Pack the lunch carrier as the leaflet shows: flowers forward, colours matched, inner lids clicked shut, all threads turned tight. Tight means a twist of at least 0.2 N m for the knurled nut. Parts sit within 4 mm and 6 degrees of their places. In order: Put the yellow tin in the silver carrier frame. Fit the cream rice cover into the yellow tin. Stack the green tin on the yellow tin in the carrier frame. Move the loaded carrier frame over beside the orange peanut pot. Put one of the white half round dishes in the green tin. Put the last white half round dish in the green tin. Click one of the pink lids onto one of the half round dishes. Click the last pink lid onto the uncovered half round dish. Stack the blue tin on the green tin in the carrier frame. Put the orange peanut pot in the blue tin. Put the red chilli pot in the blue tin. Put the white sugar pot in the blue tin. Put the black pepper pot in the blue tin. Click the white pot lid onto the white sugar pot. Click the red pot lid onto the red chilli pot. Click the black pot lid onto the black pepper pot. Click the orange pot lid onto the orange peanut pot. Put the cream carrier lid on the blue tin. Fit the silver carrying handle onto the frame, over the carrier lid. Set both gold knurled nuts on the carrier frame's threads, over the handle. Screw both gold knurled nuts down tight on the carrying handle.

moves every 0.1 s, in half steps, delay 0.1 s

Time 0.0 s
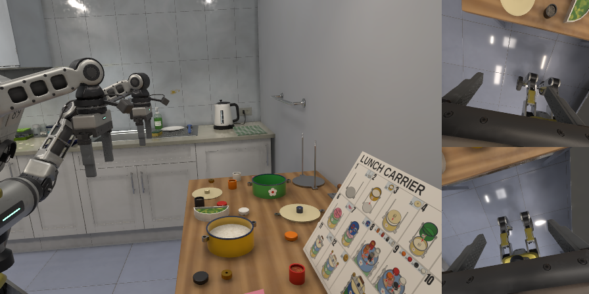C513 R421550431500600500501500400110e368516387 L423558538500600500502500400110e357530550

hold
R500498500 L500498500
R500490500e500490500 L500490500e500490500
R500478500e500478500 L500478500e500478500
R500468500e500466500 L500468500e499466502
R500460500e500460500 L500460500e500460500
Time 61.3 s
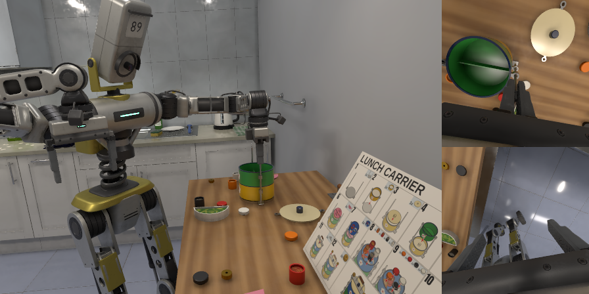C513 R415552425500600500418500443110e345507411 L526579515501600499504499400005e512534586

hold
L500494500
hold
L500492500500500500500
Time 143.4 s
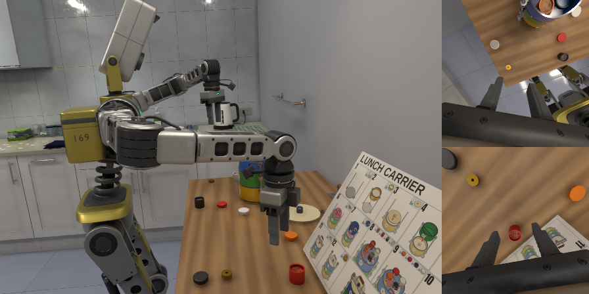C513 R526598415500600501550500587057e459531398 L483550575501600500446500416043e438514633

R522544474499498497500e522504513 L414504589502490501500
R512524491499498497503 L418506584501490503500
R503510499501500498500 L428506576501492503500
R502502501 L446506557
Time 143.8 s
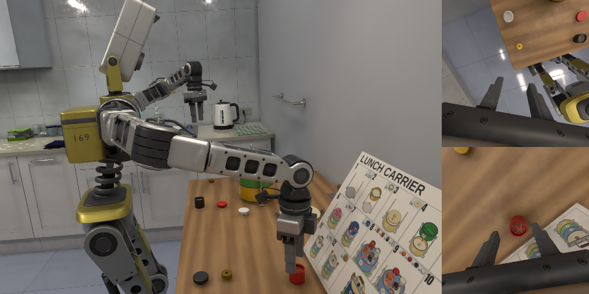C513 R530607409500600500548500588061e462531400 L467550591501600500452500412043e421517642

L464506537499498502500
L481504521
hold
L499500502502500501500
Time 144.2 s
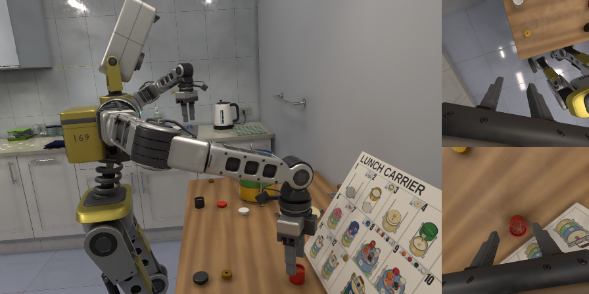C513 R531607409501600501549499587060e462531400 L458551600500600499454499411043e407521645

hold
hold
R502500501
R503500502499500502500
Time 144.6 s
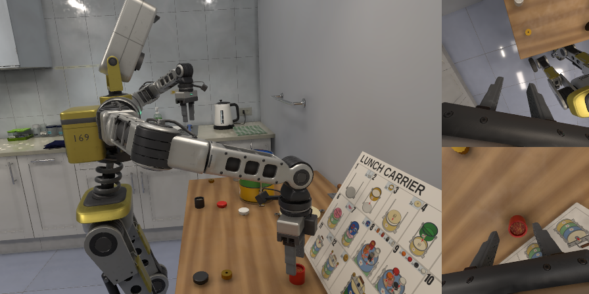C513 R531607409501600501549499587060e462531400 L458551600500600500454500411043e408521645

R504504505
R502508504
R502514501
R502518501
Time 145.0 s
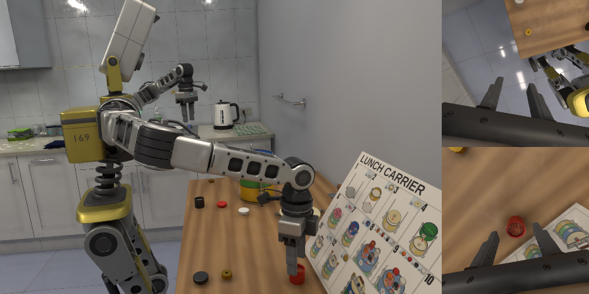C513 R531609410500600500549500587060e463532401 L458551600500600500454500411043e408521645

R502518501
R500514500499500502487
R500508500
hold
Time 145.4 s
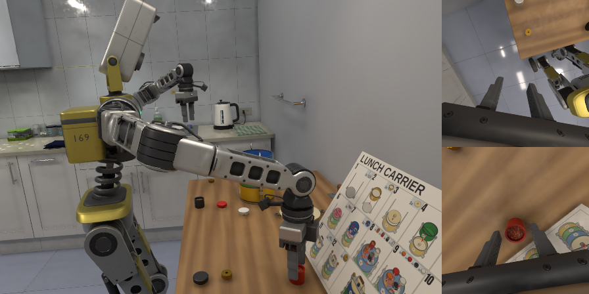C513 R531612410499600500549501587047e464533402 L458551600500600500454500411043e408521645

hold
R500500500501500498477
hold
hold
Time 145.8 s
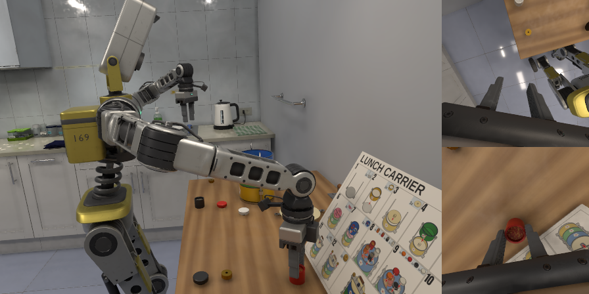C513 R532612410500600500549500587035e464533402 L458551600500600500454500411043e408521645

hold
R500498500
R499486502
R500468504
R500444521500496500500
R500424544499488502500
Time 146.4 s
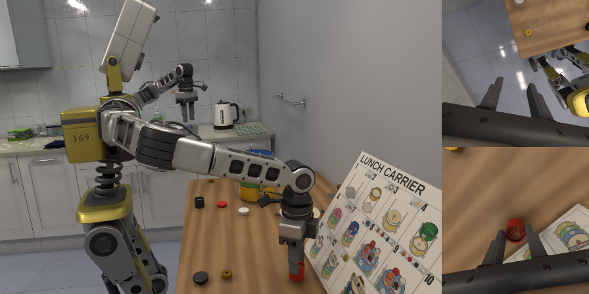C513 R531607411500600500548500588035e463531401 L458551600500600500454500411043e408521645

R500416572499478502500
R499416590500472500500
R499422601500468500500
R498428607500464500500e533478524
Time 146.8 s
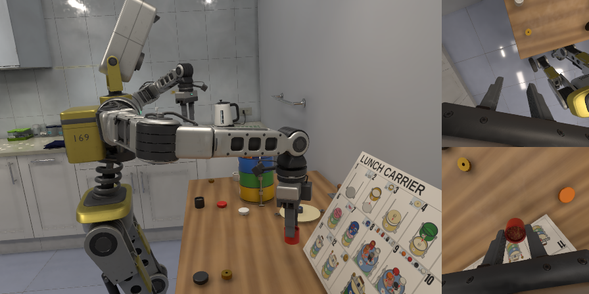C513 R531589427500600500532500595035e465527402 L458551600500600500454500411043e408521645

R499434613502462501500e541472533
R498440615502462501500
R499444617500462500500
R498446619500462500500
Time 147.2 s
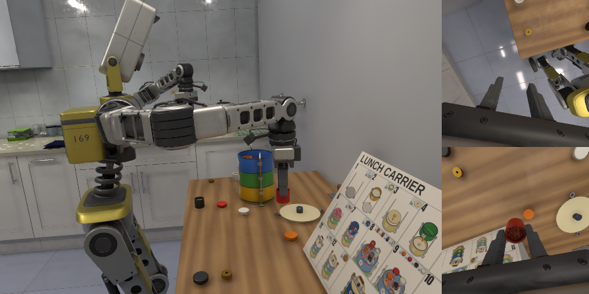C513 R531575452500600500504500600035e474522410 L458551600500600500454500411043e408521645

R498450622502462501500
R498456622502460501500
R497460624502460501500
R497462624500460500500
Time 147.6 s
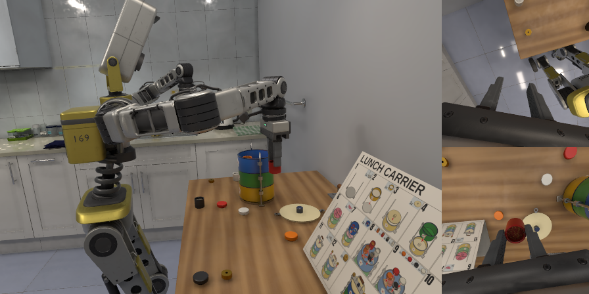C513 R531565475500600500479500598034e483518422 L458551600500600500454500411043e408521645

R499466625501460498500e539470592
R498470626501460498500e534474601
R497476628502458501500
R499484629502458501500
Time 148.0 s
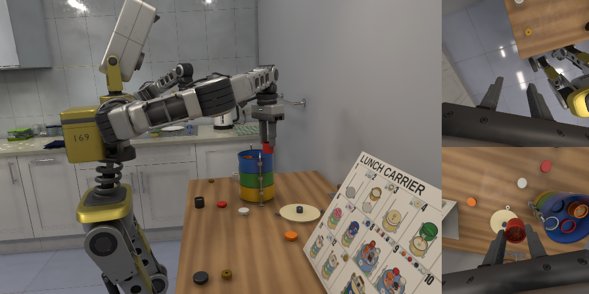C513 R530557506500600500447500585034e494512448 L458551600500600500454500411043e408521645

R500496627501460498500
R498512622501464498500 L500500500
R498532598501478498500
R499552569
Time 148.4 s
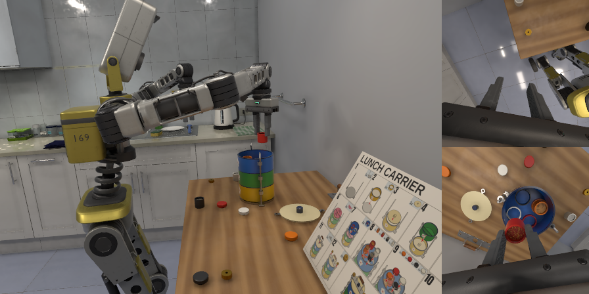C513 R530558533499600500425499566034e495513473 L458551600500600500454500411043e408521645

R500572535
R503580511
R502564501
R501542498
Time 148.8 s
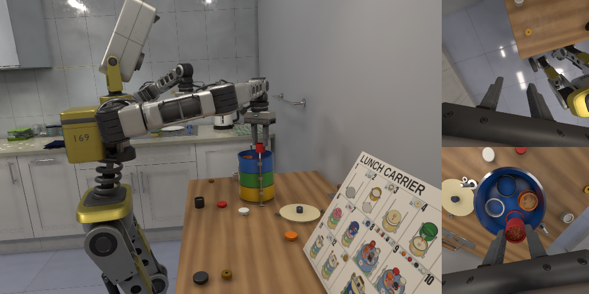C513 R530573540500600500424500565034e496521476 L458551600500600500454500411043e408521645

R500520500
hold
hold
hold
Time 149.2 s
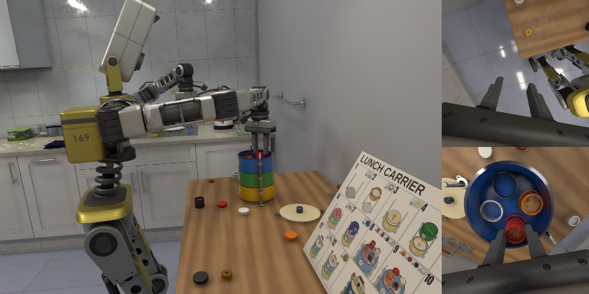C513 R530577540500600501424500565034e496522476 L458551600500600500454500411043e408521645

hold
R499502497
R499504497
R500508500
R500510500
R500510500
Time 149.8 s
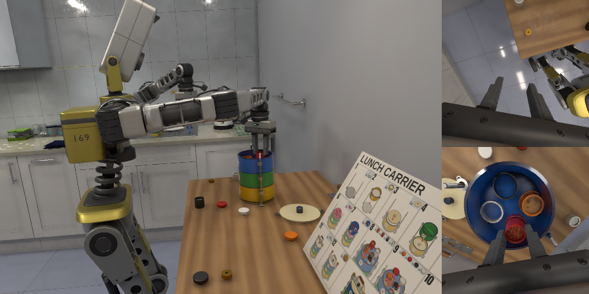C513 R530577540500600501424500566034e496522476 L458551600500600500454500411043e408521645

R500508500
R500508500
R500510500
R500510500
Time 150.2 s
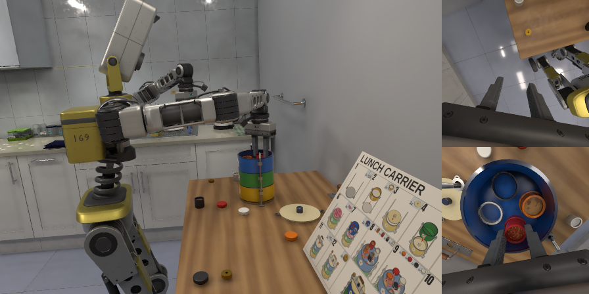C513 R530580540500600501424500565034e496524476 L458551600500600500454500411043e408521645

R500508500
hold
hold
R500502500500498500510
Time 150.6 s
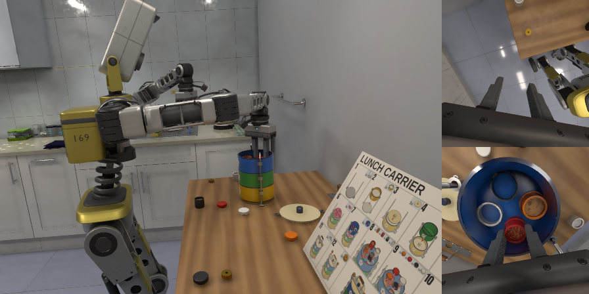C513 R530581540500600501424500565034e496524476 L458551600500600500454500411043e408521645

R500502500500498500509
hold
hold
R500496500 L503502499
R500486500 L508508498
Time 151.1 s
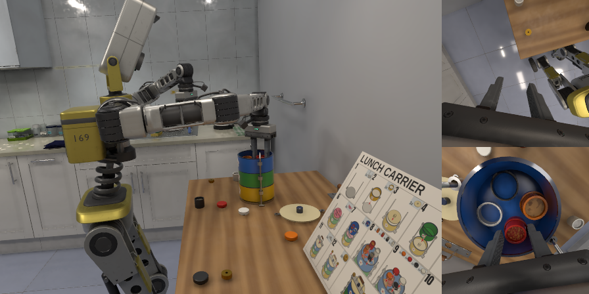C513 R530581540500600500424500565043e496524476 L458551600500600500454500411043e408521645

R500474500 L517518494500500500503
R500452500 L535534488
R497434494 L554550483500502500505e541502494
R485432470 L570566479
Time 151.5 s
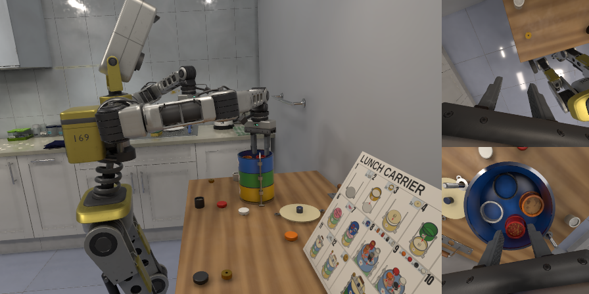C513 R530575540500600501424500565043e496521476 L462555599500600500454500411046e411522645

R472438444 L579576476501502498503
R460446421 L581582473
R450456406 L583582472498502499503
R445466396499502502500 L582584474
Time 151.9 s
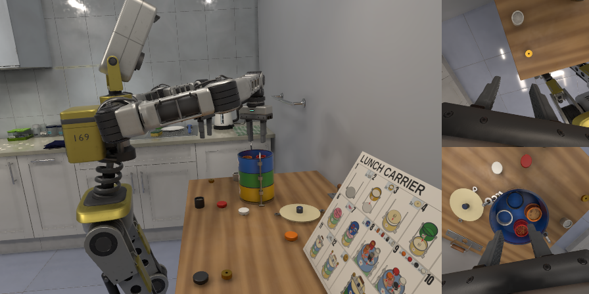C513 R523560526501600501424500565043e495513456 L481573593499600500453500412055e429526640

R442474392 L582584474501502498503
R442480392 L580586475e565530459
R442482392e457496391 L577586475e560530456
R442486392e449500394 L568578479
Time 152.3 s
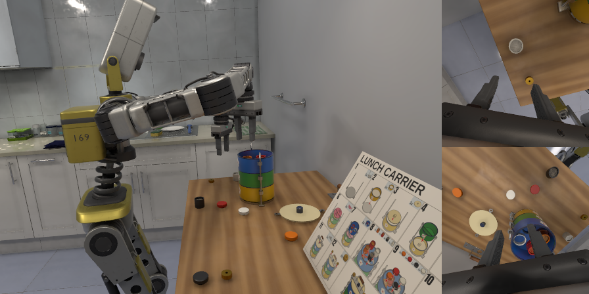C513 R510555503501600501424500565043e488512432 L498592588499600500452500412058e444533631

R441490391e439506398 L551566484
R441492391 L531548490
R442494392 L514532496
R448494403 L504516500
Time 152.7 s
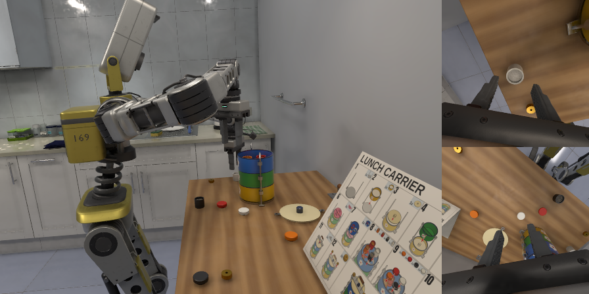C513 R498552480501600501424500565043e473515411 L508605585500600500452500413058e449538625

R457498419
R469500445 L500500500498502499500
R481500466
R491500483 L502500501500500500500
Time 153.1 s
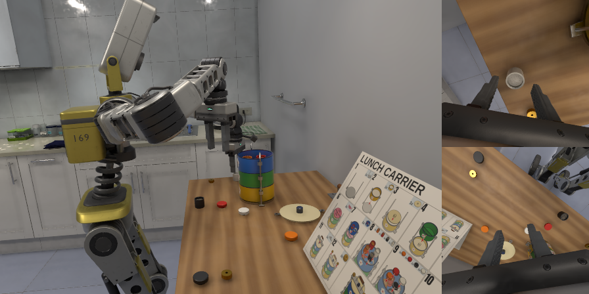C513 R490552465500600501424500565043e462519401 L508606585500600500451500413058e449539625

hold
hold
hold
L498504499
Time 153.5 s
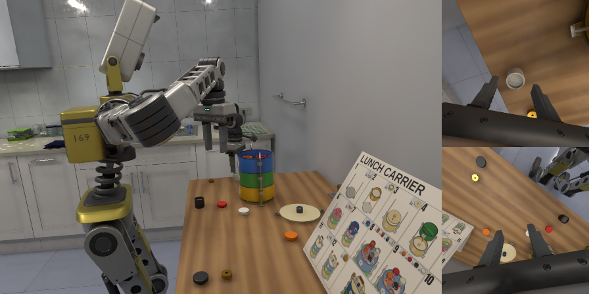C513 R489552464500600500424500565043e461519401 L508606585500600500451500413058e449539625

L498510499
L500518500
L500522500
L500520500
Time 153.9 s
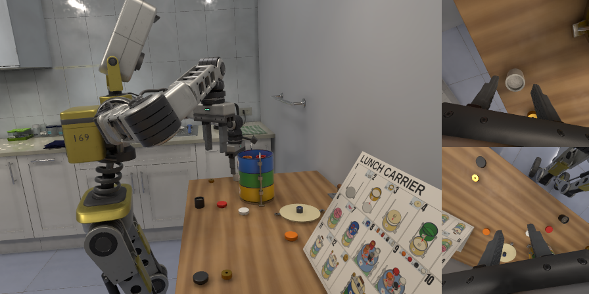C513 R489552464500600500424500565043e461519401 L508610585500600500451500413058e449540625

L500516500
hold
L500502500
L500500500500500500489
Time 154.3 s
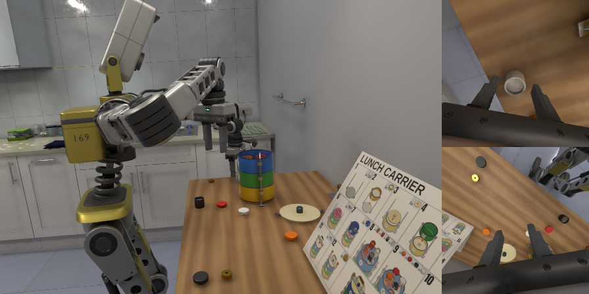C513 R489552464500600500424500565043e461519401 L508612585500600500451500413058e449541624

hold
L500502500
hold
hold
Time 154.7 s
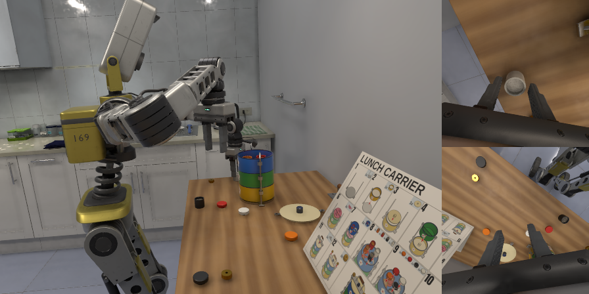C513 R489552464500600500424500565043e461519401 L508612585500600500451500413047e449542624

L500500500500500500477
hold
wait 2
L500498500
L500488500
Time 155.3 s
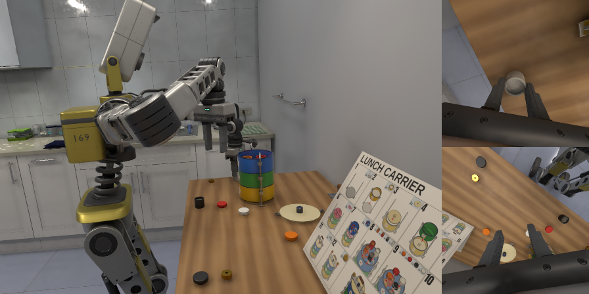C513 R489552464500600500424500565043e461519401 L508612585500600500451500413035e449542624

L500474500
L500454500500502500500
L500434500
L500412500500502500500e501456505
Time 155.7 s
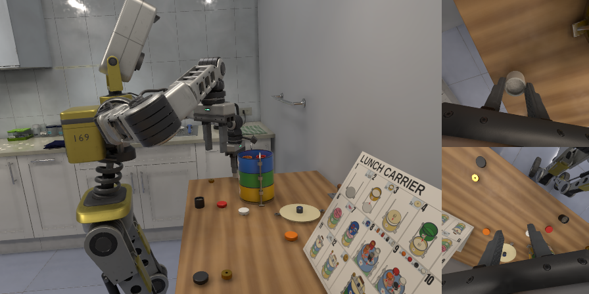C513 R489552464500600500424500565043e461519401 L508605585500600500450500413035e449538625

L500398500500502500500
L500406500500504500500
L500424500
L500446500
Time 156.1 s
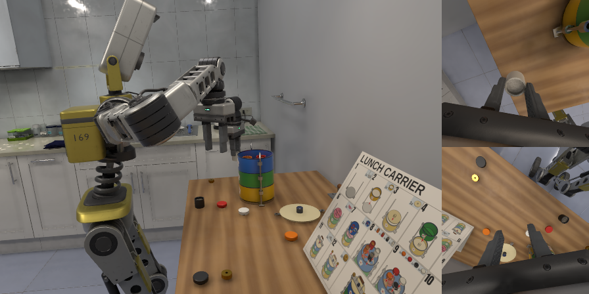C513 R489552464500600500424500565043e461519401 L508584585501600500449500414035e449529626

L500466500
L500486500
hold
L500500500
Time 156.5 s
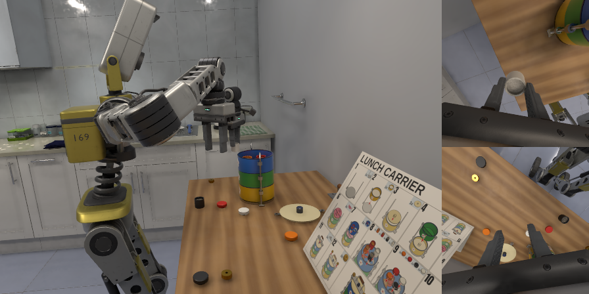C513 R489552464500600500424500565043e461519401 L508578585500600500448500414035e449527626

hold
B500500499
B500500489
B500500472
R499500497 L500500496502502501500 B500500456
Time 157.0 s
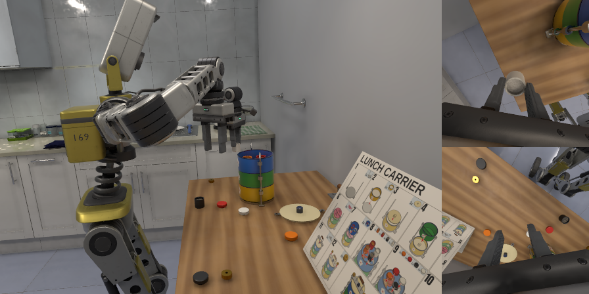C513 R488552462500600500426500567043e460519400 L509578582500600500447500415035e450527626

B500500449
B500500453
B500500466
B500500485
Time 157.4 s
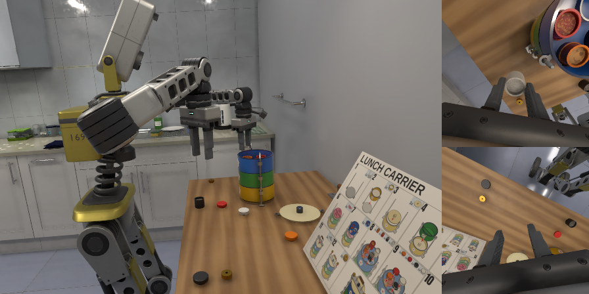C513 R479552449500600500436500577043e443519392 L518578565500600501434501424035e465527617

R501500503 L501500503
hold
hold
hold
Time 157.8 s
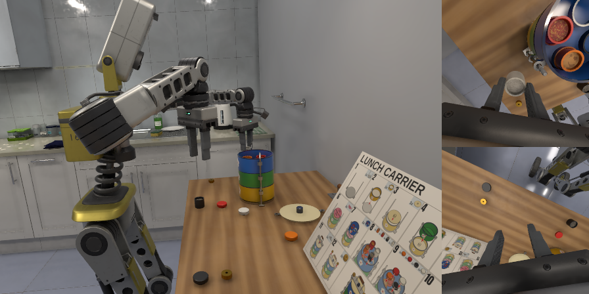C513 R479552449500600500437500578043e440519391 L518578564500600501434501425035e468527615

L500486500
L500470500
L502442497
L503420490
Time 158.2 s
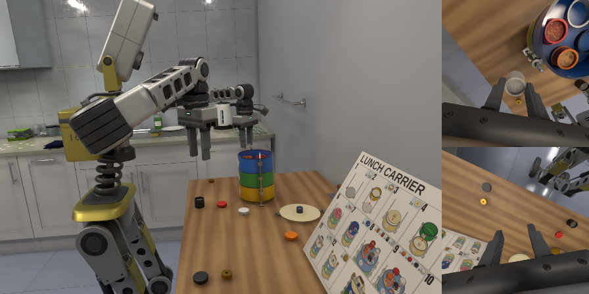C513 R479552449500600500437500578043e440519391 L518571564500600501434501425035e468524615

L508410470
L515416446
L527440418e535458423
L534468397
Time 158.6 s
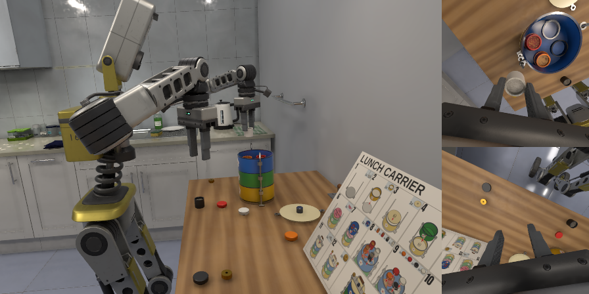C513 R478552449500600500437500578043e440519391 L522554553500600500434500425035e474515603

L538500388
L536526391498500499500
L530552413
L522566439
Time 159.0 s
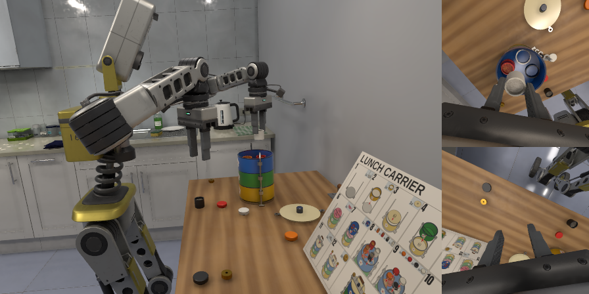C513 R479552448500600500437500578043e440519391 L529558530499600501434500425035e481516582

L512576468
L503576490
L500560500e503528506
L501538503e499514506
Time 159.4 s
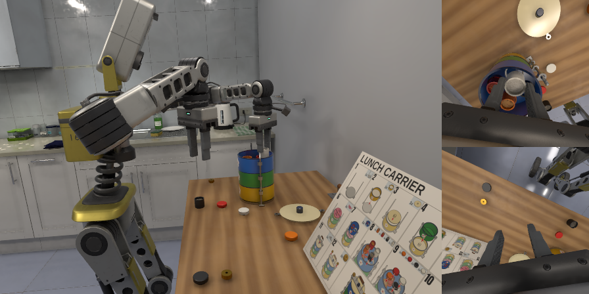C513 R479552449500600500437500578043e440519391 L531572526500600500434500425035e482523579

Re500504500 L500518500e501504503
L500506500
hold
hold
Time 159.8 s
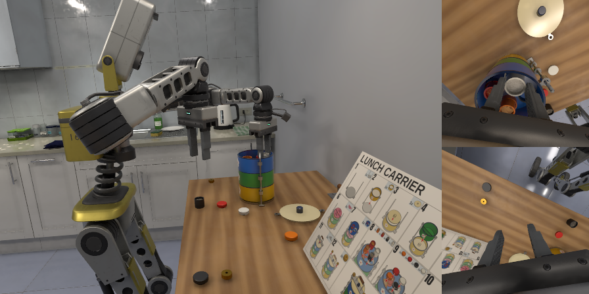C513 R479552449500600500437500578043e440519391 L531576526500600500434500425035e482524579

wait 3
L501500503
L501504503
L502508501
L500510500
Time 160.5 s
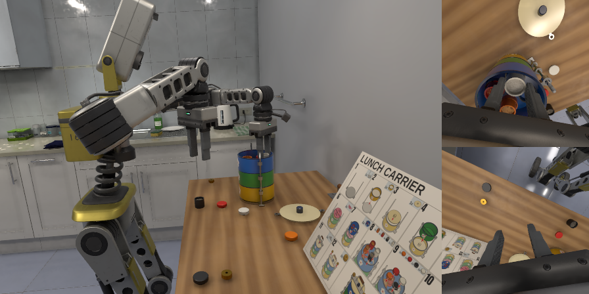C513 R478552449500600500437500578043e440519391 L531576527500600500434500425035e482525580

L500510500
L500510500
L500510500
L500510500
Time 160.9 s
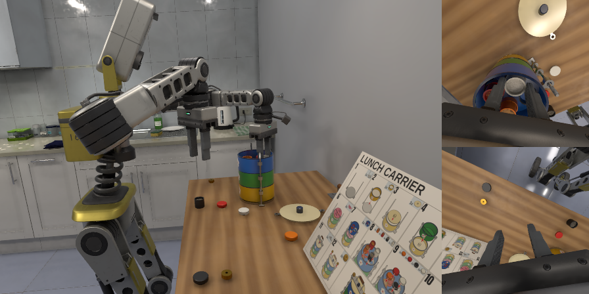C513 R478552449500600500437500578043e440519391 L531579527500600500434500425035e482526580

L500508500
L500508500
L500510500
L500508500
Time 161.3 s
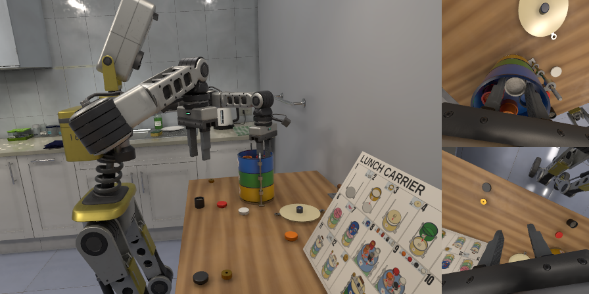C513 R478552449500600500437500578043e440519391 L531580527500600500434500425035e482527580

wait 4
L500502500
hold
hold
L499504502500500500510
L499504502500500500508
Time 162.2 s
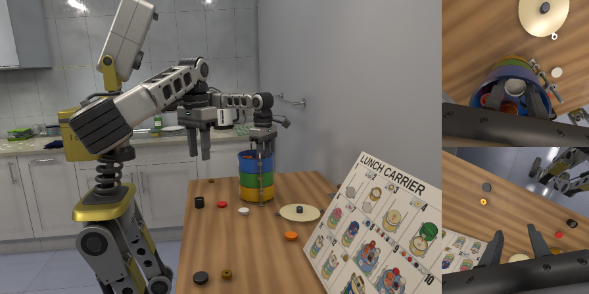C513 R478552449500600500437500578043e440519391 L531581527500600500434500425035e482527580

hold
hold
R499504506 L500492500
R498510515 L500480500
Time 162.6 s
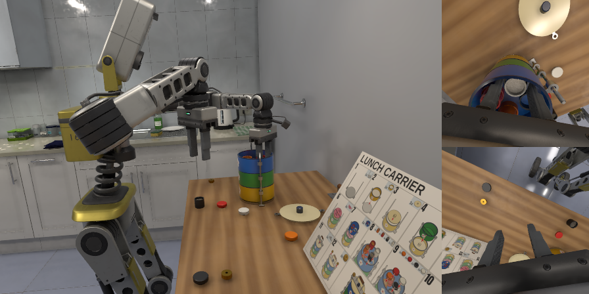C513 R478552449500600500437500578043e441519391 L531582527500600500434500425043e482528580

R495522532500498500503 L500460500
R494536554 L500440500
R492550574500496500500 L489430510
R491560587500494500500 L474432529
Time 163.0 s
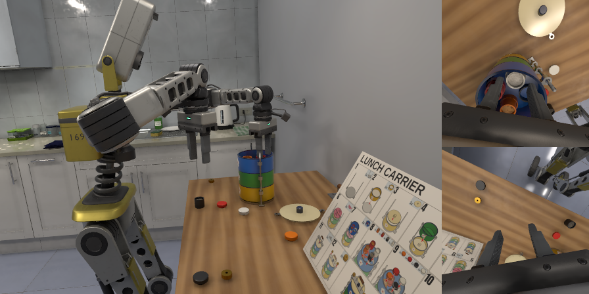C513 R478557456500600500436500577046e445518393 L531574527500600500434500425043e482524580

R489566595500494500505e580498554 L455440550e483468569
R488568600500496500500e585502565 L435448568e473474593
R486568599501496498503e585510577 L422460582e463484603
R488570600503496499500e581522587 L419470587499498502500e454492603
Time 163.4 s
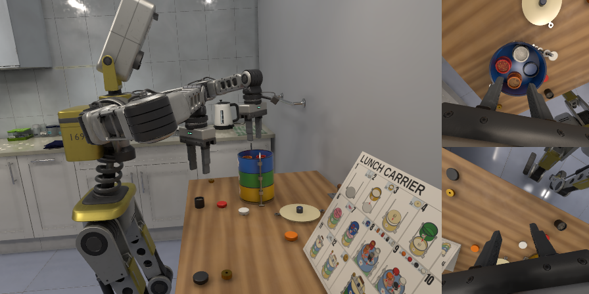C513 R475573478500600499433500574054e467519409 L519559539501600500434501425043e476517599

R488570600502494501503e575526594 L416476588e446498600
R489570598500494500500 L415480587e438500594
R489570595501496498500 L415484590e430500589
R490572593501496498500 L415488590
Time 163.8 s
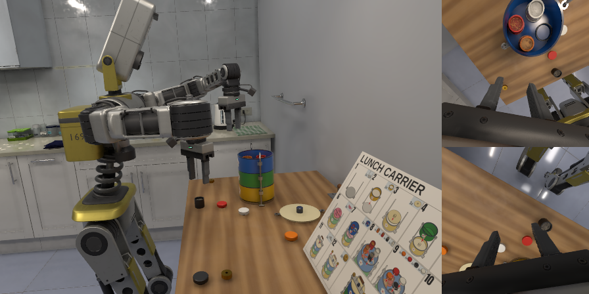C513 R472588500499600499430500572057e482526431 L501554558501600499434500425043e462517621

R492570586501496498503 L414490589
R493564572 L414492589502498501500
R496550551 L419494583
R499536525 L430498573
